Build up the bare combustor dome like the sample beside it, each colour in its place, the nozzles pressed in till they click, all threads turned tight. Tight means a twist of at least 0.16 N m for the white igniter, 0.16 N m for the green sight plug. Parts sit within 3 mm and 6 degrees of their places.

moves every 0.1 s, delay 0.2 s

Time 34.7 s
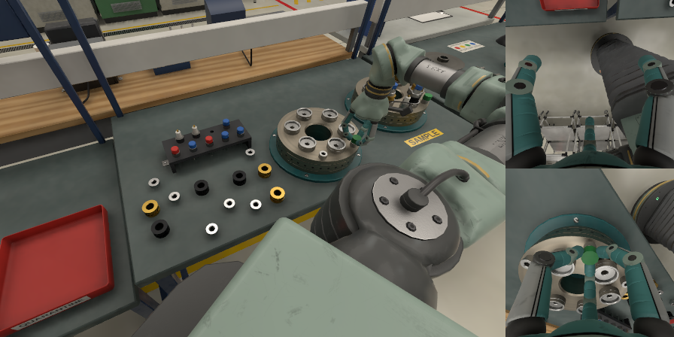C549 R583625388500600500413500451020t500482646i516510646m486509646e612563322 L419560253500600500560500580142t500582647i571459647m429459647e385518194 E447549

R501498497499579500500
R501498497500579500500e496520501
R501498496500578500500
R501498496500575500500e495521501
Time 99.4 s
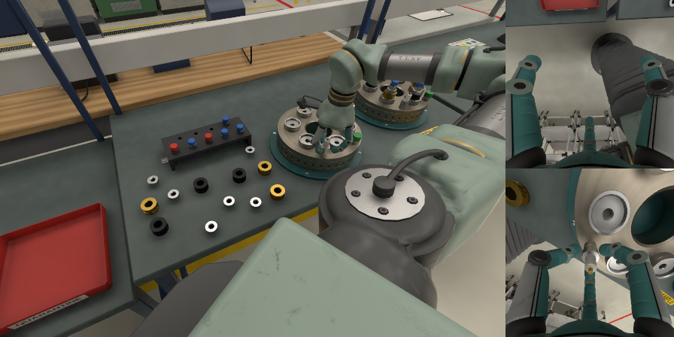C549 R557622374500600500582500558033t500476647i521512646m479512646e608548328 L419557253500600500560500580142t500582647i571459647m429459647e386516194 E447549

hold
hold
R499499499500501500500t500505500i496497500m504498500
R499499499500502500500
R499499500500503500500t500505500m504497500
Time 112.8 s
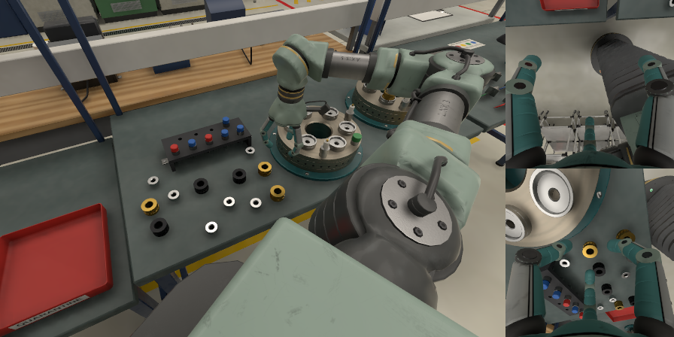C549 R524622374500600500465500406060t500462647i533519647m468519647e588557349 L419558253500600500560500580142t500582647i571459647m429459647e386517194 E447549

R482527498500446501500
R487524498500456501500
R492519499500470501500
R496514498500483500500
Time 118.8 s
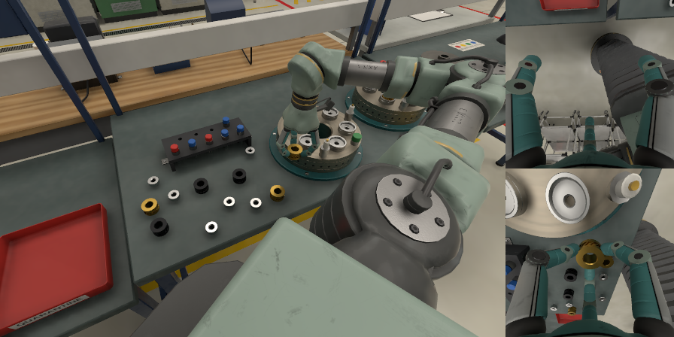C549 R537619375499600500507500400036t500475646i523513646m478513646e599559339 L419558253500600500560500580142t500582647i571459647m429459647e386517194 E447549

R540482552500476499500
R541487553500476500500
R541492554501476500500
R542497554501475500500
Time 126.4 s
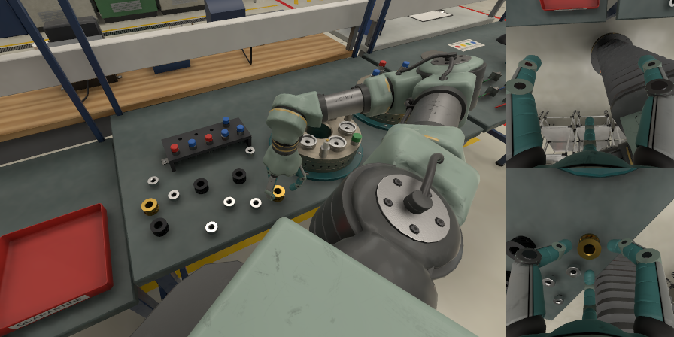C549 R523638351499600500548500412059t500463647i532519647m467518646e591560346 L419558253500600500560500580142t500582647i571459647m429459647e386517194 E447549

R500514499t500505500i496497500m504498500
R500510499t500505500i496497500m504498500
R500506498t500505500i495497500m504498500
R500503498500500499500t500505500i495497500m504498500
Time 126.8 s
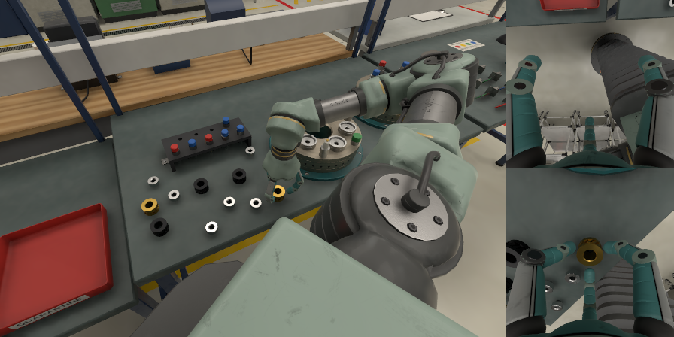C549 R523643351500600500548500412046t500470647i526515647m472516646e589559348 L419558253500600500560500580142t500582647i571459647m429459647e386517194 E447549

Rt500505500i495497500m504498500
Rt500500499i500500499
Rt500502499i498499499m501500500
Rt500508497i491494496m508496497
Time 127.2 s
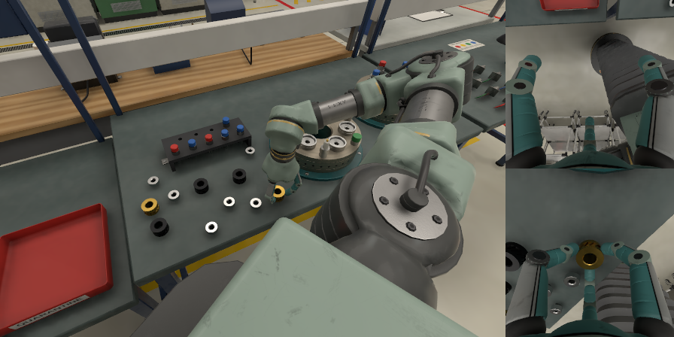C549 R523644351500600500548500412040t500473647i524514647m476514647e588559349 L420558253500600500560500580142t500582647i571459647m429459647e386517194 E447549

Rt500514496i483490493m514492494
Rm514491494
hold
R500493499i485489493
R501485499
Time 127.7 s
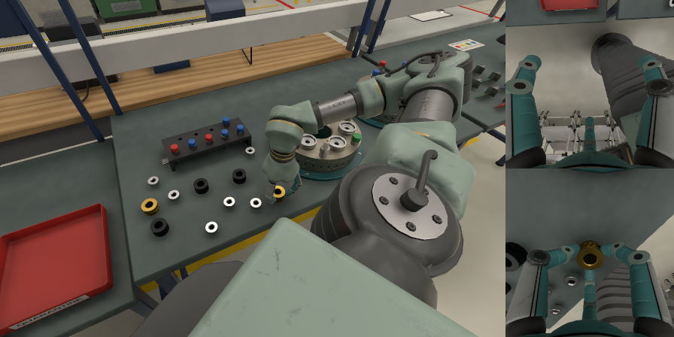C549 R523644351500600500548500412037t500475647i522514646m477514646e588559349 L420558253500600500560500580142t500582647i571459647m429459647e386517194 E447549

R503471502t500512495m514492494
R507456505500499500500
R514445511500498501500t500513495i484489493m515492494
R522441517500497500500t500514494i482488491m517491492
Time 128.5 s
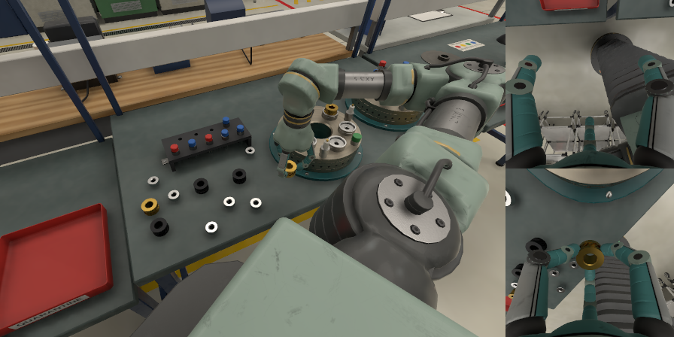C549 R532619359500600500551500414036t500475646i522514646m477514646e599560339 L419558253500600500560500580142t500582647i571459647m429459647e386517194 E447549

R546467539500495500500e514495485
R548472540500495500500e510493489
R549477542500495499500e506494493
R551483543500495499500
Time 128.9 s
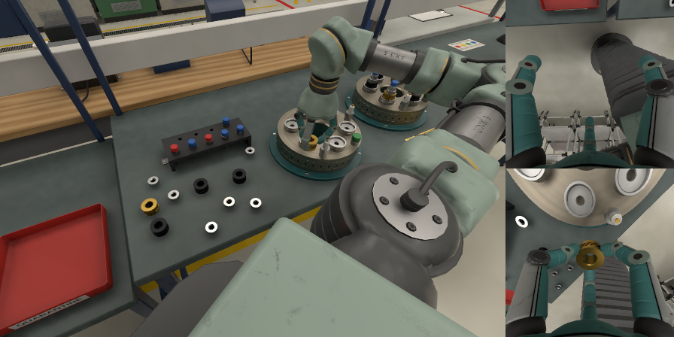C549 R546608372499600500555500417036t500475646i522514646m478514646e605558333 L419558253500600500560500580142t500582647i571459647m429459647e386517194 E447549

R552489544501495499500
R552495544501495500500
R551502543501495500500
R550511542501496500500e493499510
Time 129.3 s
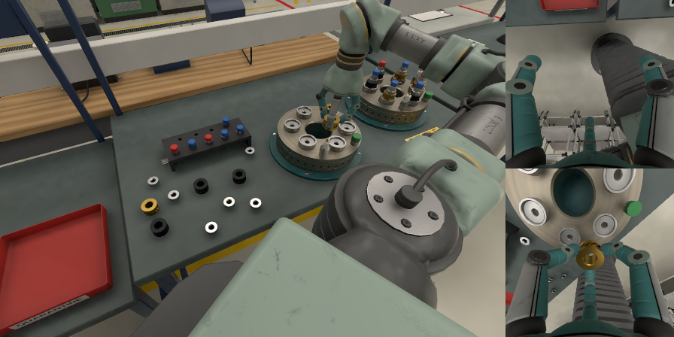C549 R563604387499600499560500420036t500475646i522513646m478513646e606555331 L419558253500600500560500580142t500582647i571459647m429459647e386517194 E447549

R544521537501496499500
R535530529501497499500
R523532519501497499500
R513528509
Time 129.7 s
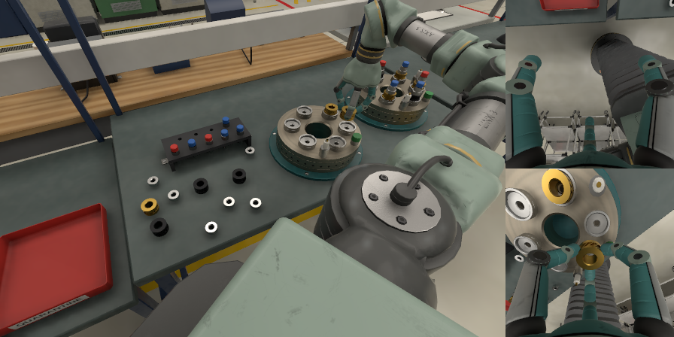C549 R577610400499600499563500423036t500475646i522513646m478513646e603555334 L419558253500600500560500580142t500582647i571459647m429459647e386517194 E447549

R506519503
hold
R500503498
hold
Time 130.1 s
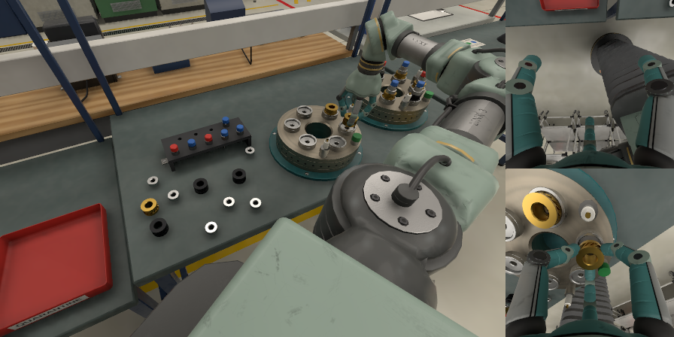C549 R581618402500600500564500423036t500475646i522513646m478513646e602556335 L419558253500600500560500580142t500582647i571459647m429459647e386517194 E447549

hold
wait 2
R500498499
R500500500
R499502500
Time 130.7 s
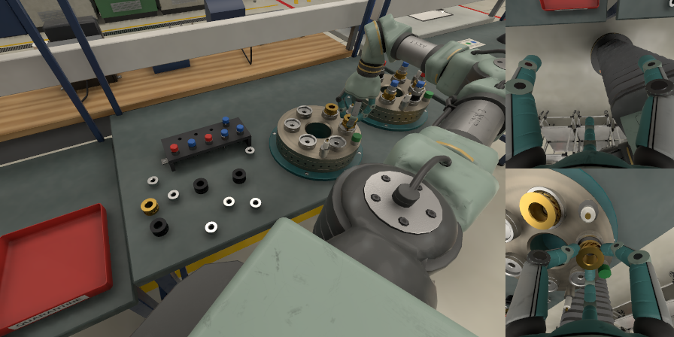C549 R581619402500600500564500424036t500475646i522513646m478514646e602556335 L419558253500600500560500580142t500582647i571459647m429459647e386517194 E447549

R499503499
R500503499
R500503498
R500504498
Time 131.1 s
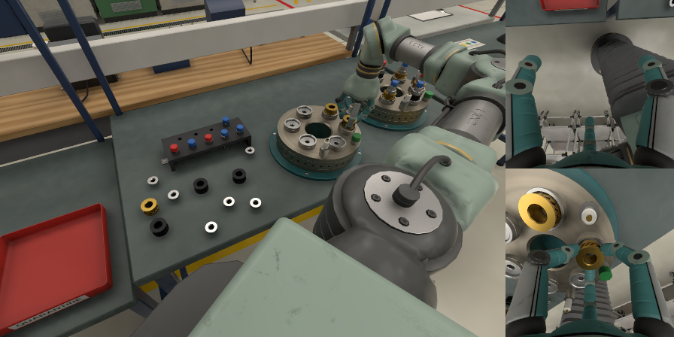C549 R581620403500600500564500424036t500475646i522513646m478513646e602556335 L419558253500600500560500580142t500582647i571459647m429459647e386517194 E447549

R500503498
R500502499
hold
Ri480485489
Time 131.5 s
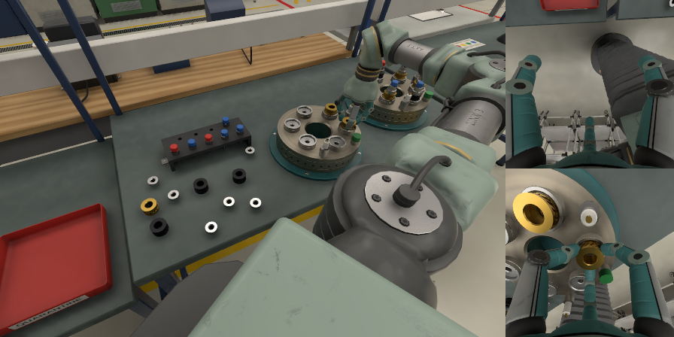C549 R581622403500600500564500423036t500475646i522513646m478514646e602557336 L419558253500600500560500580142t500582647i571459647m429459647e386517194 E447549

hold
hold
R501500498t500509497i489492496m509494496
Rt500501500i499500500m500500501
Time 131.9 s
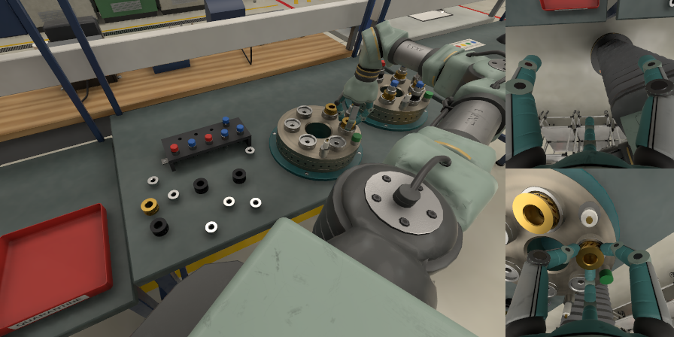C549 R581622403500600500564500423036t500475646i523513646m478514646e602557336 L419558253500600500560500580142t500582647i571459647m429459647e386517194 E447549

Rt500499500i501501500m499501500
R500497498t500497500i502501500m498501500
R500491499t500496500i503501500m497502500
R499481498t500491500i507503500m493504500e499501500
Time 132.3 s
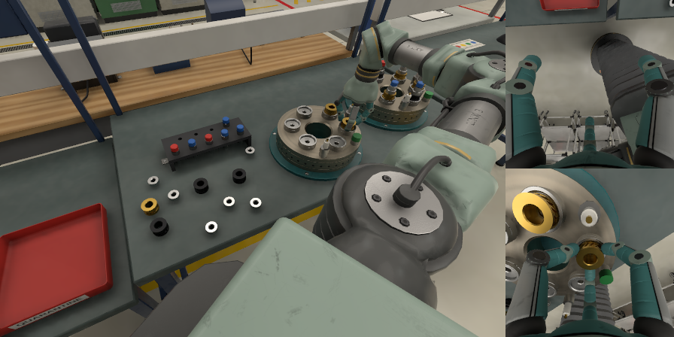C549 R581622403500600500564500423041t500473647i524515647m476515646e602557336 L419558253500600500560500580142t500582647i571459647m429459647e386517194 E447549

R495466496t500490500i508504500m492504500e501496500
R487455493501502500500t500493500m494503500e501494500
R473453487500503500500
R459459481500504500500
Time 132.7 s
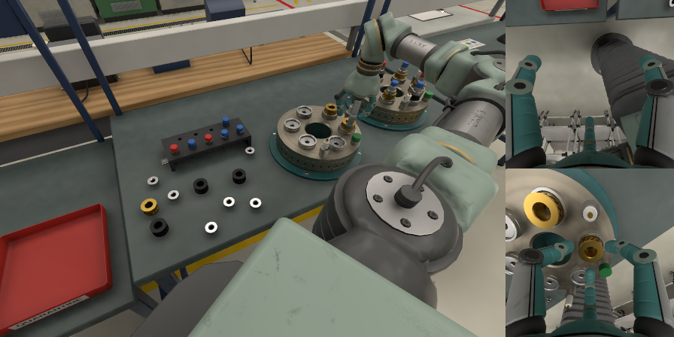C549 R579614402500600500564500423058t500463647i532518647m468519646e602556335 L419558253500600500560500580142t500582647i571459647m429459647e386517194 E447549

R448471477500504500500
R441484474500504500500
R438495473500504500500
R437503472e486504515
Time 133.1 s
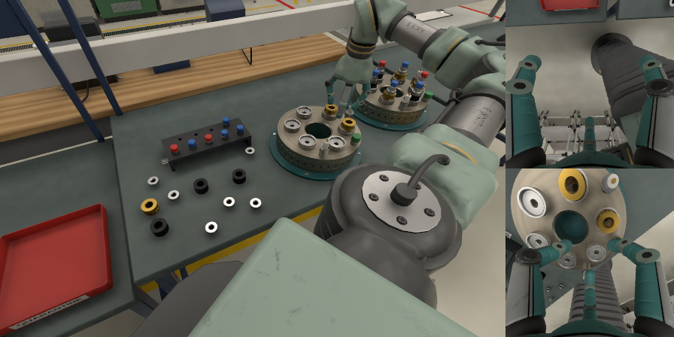C549 R564604396500600501561501420060t500462647i533519647m468519646e601554336 L419558253500600500560500580142t500582647i571459647m429459647e386517194 E447549

R438509472500504501500e483506518
R438514472500504501500
R439518472499504501500
R439520473499504500500
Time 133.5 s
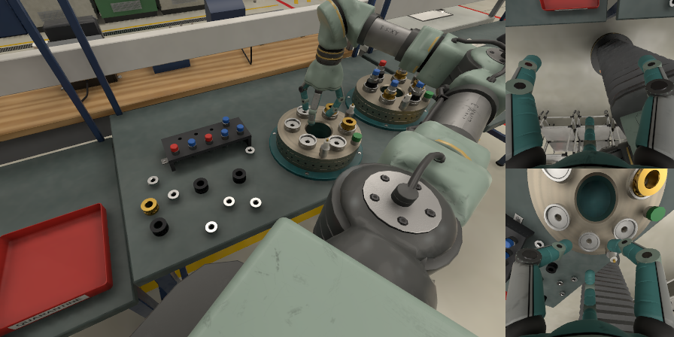C549 R544606387500600501557501418060t500462647i533519647m468519646e597555341 L419557253500600500560500580142t500582647i571459647m429459647e386517194 E447549

R441523473500504500500
R442525473500504500500
R443528474500504501500
R444531474500504501500e459500526
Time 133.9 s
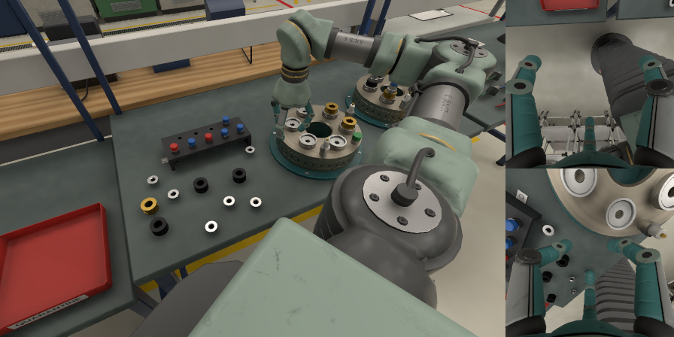C549 R524613379501600501554500416060t500462647i533519647m468519646e588555349 L419557253500600500560500580142t500582647i571459647m429459647e386517194 E447549

R445533475500504501500e455501526
R448535476500504501500e454502525
R454536479500504501500
R463535482
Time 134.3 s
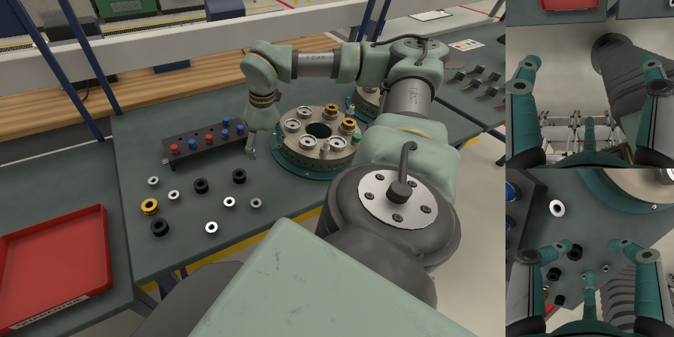C549 R506626371500600500550500413060t500462647i533519647m468519646e574557357 L420558253500600500560500580142t500582647i571459647m429459647e386517194 E447549

R475529487500502500500
R485523492
R493514496
hold
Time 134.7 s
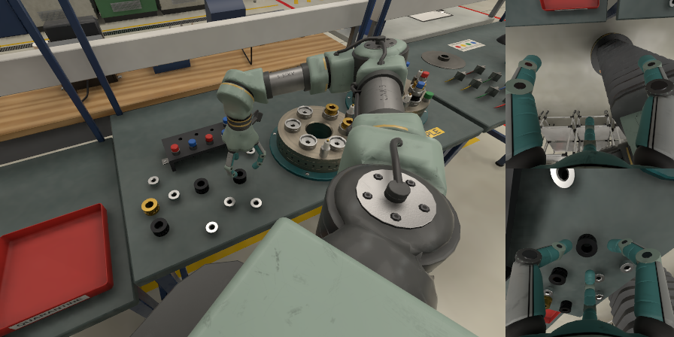C549 R496636367500600500548500412060t500462647i533519647m468519646e564559361 L420558253500600500560500580142t500582647i571459647m429459647e386517194 E447549

hold
hold
hold
R500505498t500506500i495497500m504497501
R499511499m504497501
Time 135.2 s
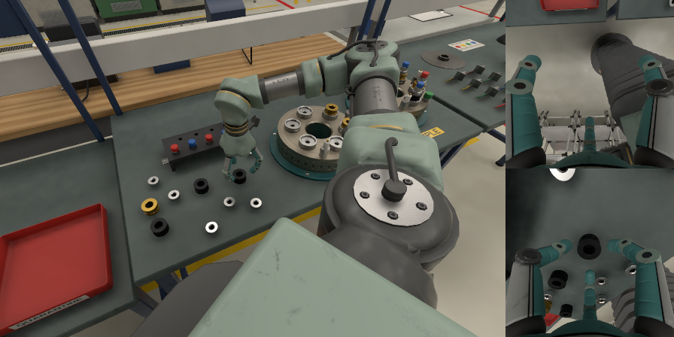C549 R495638367500600500547500412060t500462647i533519647m468519646e563560361 L420558253500600500560500580142t500582647i571459647m429459647e386517194 E447549

R500515499t500506500i495497500m504497500
R500514499t500506500i495497500m505497500
R500510498t500506500i495497500m506497500
R500506498t500506500i495497500m505497500
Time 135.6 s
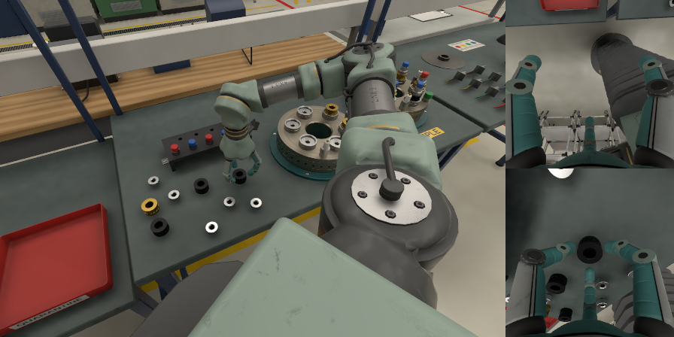C549 R495642367500600500547500412047t500470647i527516647m472516647e562561362 L420558253500600500560500580142t500582647i571459647m429459647e386517194 E447549

Rt500501500i495497500m505497500
Ri499500499m505497499
Rt500505498i495497498m505497498
Rt500512496i488493495m512494495
R501499499t500515495i484490493m515492493
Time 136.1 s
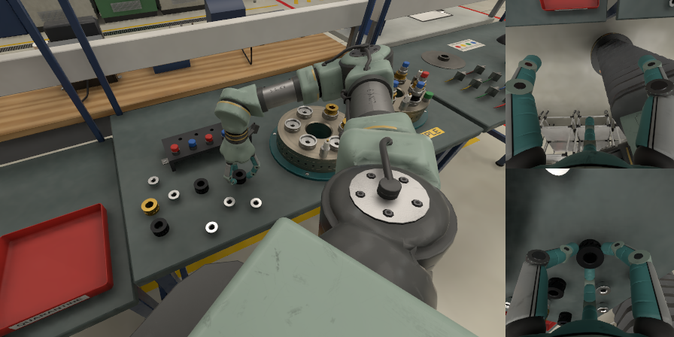C549 R495644367500600500547500412038t500473647i524514647m477513647e561562362 L420558253500600500560500580142t500582647i571459647m429459647e386517194 E447549

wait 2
Rt500512495
R500497499
R501490500500500501500
R503481502
R511468510500499501500t500513495i483489492m515491493
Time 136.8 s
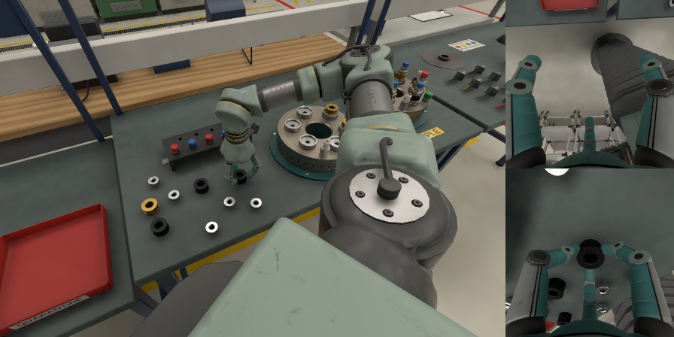C549 R495644367500600500547500412036t500475647i523514647m478513647e561562362 L420558253500600500560500580142t500582647i571459647m429459647e386517194 E447549

R519458519501498500500t500512495i485490493m514491493
R529455528501496500500t500514495i483488492m516490492
R536458535500495500500t500515494i481487491m518489491
R541463540500494500500t500517493i479486489m520488490
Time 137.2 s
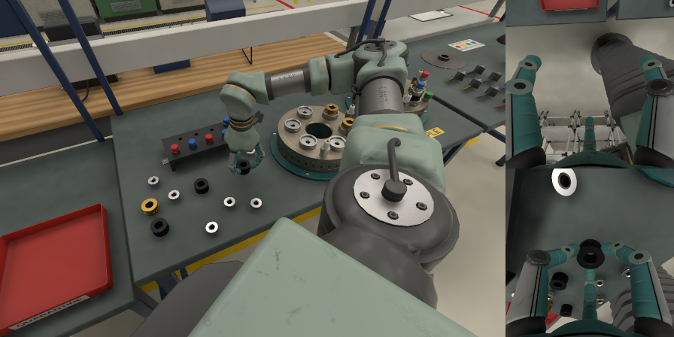C549 R500633372500600501549501413036t500475647i523514647m478513646e568558360 L420558253500600500560500580142t500582647i571459647m429459647e386517194 E447549

R543467542500494500500
R544471544500493500500
R545474544500493500500
R546477545500493499500
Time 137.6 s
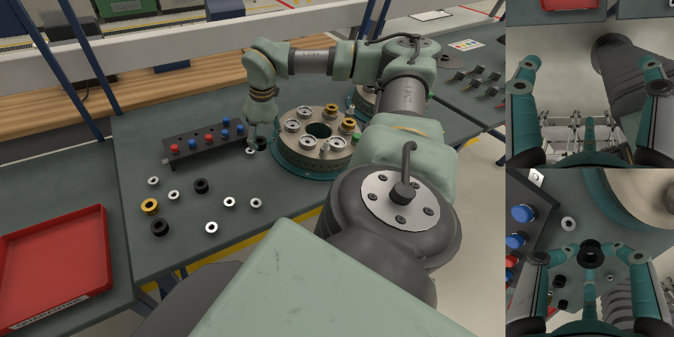C549 R513622386499600500555501416036t500475647i523514647m478513646e577556355 L420558253500600500560500580142t500582647i571459647m429459647e386517194 E447549

R546479546501493500500
R547482547501493500500
R547485547501493500500
R547489547500494499500
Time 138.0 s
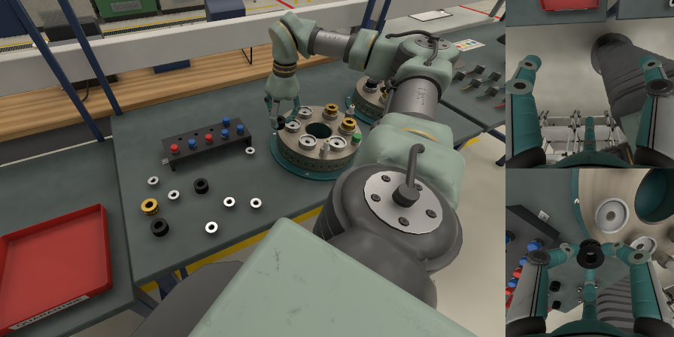C549 R528615402499600500561501421036t500475647i523514647m478513646e581555353 L420558253500600500560500580142t500582647i571459647m429459647e386517194 E447549

R546493546500494499500
R542501541500494499500
R537508535501495500500
R525513523
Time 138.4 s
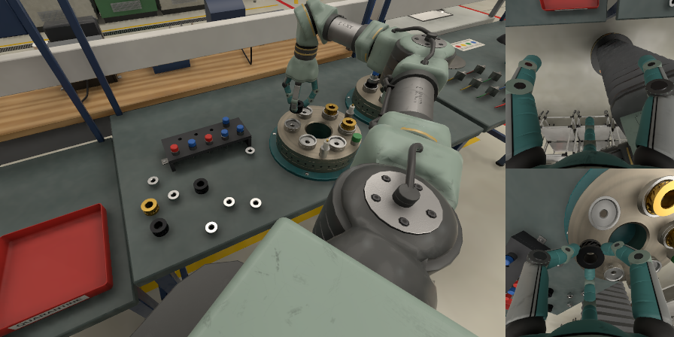C549 R543613417499600499566500425036t500475647i523514647m478513646e577555355 L419558253500600500560500580142t500582647i571459647m429459647e386517194 E447549

R515514512
R506510504
hold
hold
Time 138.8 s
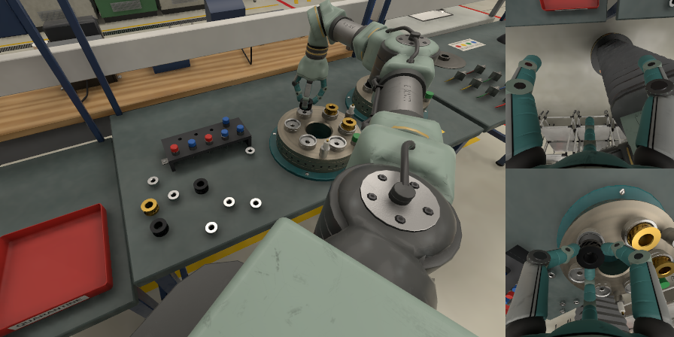C549 R549618424499600500568500427036t500475647i523514647m478513646e574556357 L419558253500600500560500580142t500582647i571459647m429459647e386517193 E447549

hold
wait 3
R500497497
hold
hold
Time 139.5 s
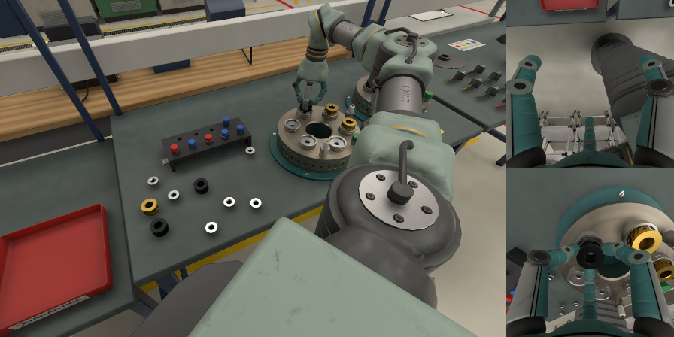C549 R550619424499600500568501427036t500475647i523514647m478513646e574556357 L419558253500600500560500580142t500582647i571459647m429459647e386517194 E447549

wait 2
R499499498
R499500498
R499502498
R499503498500500499500
